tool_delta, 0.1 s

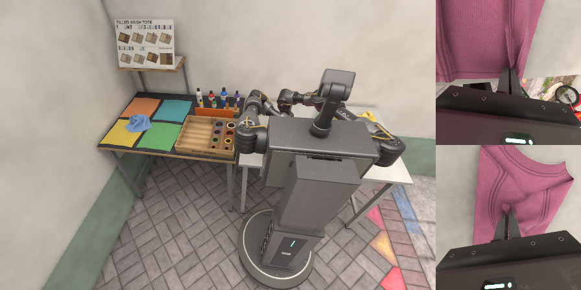R 406 1044 1079, 13 99 3, 95 -14 28, 5. L 424 1048 771, 37 93 -7, 91 -37 -20, 2. Base. Camera 1855, -4 74 67, 100 6 0

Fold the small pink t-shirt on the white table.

R500500500500500500502 L500496498500500500498
